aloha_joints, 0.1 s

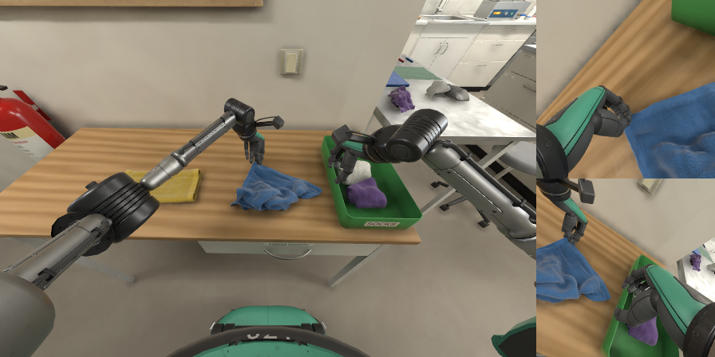R joints 32 53 -26 131 42 -85 51, 459 -184 964, 1 13 -99, 100 -1 1, 42, tips 15 18 124, 21 75 126, 4 75 125, -13 75 122, -28 78 109. L joints 64 12 -54 65 44 -79 27, 601 36 863, -30 0 -95, -93 23 29, 0, tips 16 -48 121, 22 -56 125, 4 -58 126, -12 -52 122, -27 -54 109. Torso joints 265. Base. Head 0 43. Camera 126 0 1316, 66 0 -75, 0 -100 0
[1.120, 0.217, -0.934, 1.127, 0.767, -1.384, 0.467, 0.00, 0.016, -0.048, 0.121, 0.022, -0.056, 0.125, 0.004, -0.058, 0.126, -0.012, -0.052, 0.122, -0.027, -0.054, 0.109, 0.565, 0.933, -0.462, 2.279, 0.737, -1.481, 0.892, 0.43, 0.015, 0.018, 0.124, 0.021, 0.075, 0.126, 0.004, 0.075, 0.125, -0.013, 0.075, 0.122, -0.028, 0.078, 0.109, 0.265, 0.000, 0.000, 0.000, -0.001, 0.751]

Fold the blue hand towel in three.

[1.121, 0.239, -0.918, 1.116, 0.779, -1.359, 0.424, 0.00, 0.018, -0.061, 0.114, 0.020, -0.045, 0.120, 0.004, -0.050, 0.122, -0.012, -0.052, 0.122, -0.027, -0.054, 0.109, 0.566, 0.933, -0.463, 2.279, 0.737, -1.481, 0.893, 0.44, 0.015, 0.018, 0.124, 0.021, 0.075, 0.126, 0.004, 0.075, 0.125, -0.013, 0.075, 0.122, -0.028, 0.078, 0.109, 0.265, 0.000, 0.000, 0.000, -0.001, 0.751]
